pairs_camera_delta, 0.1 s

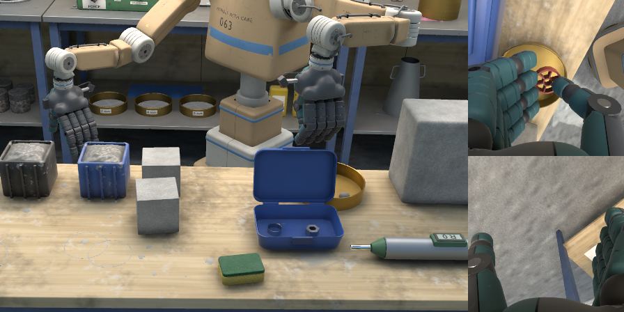R -555 -68 2044, -5 87 49, 73 36 -58, 156, tips 0 -96 181, 43 93 184, 14 93 184, -14 93 184, -43 93 184. L 201 -69 1621, -10 88 47, -41 -46 79, 20, tips 0 23 181, 43 -23 183, 14 -23 183, -14 -23 183, -43 -23 183. Camera 1699, 5 -87 -49

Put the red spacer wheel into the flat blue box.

R: position x=+0 y=+0 z=+0 | L: position x=+2 y=-15 z=-51 rotation rx=-2.0 ry=-6.0 rz=-1.9 grip=-15 thumb thumb_x=+0 thumb_y=-28 thumb_z=-13 index index_x=+0 index_y=+10 index_z=-3 middle middle_x=+0 middle_y=+10 middle_z=-3 ring ring_x=+0 ring_y=+10 ring_z=-3 little little_x=+0 little_y=+10 little_z=-3
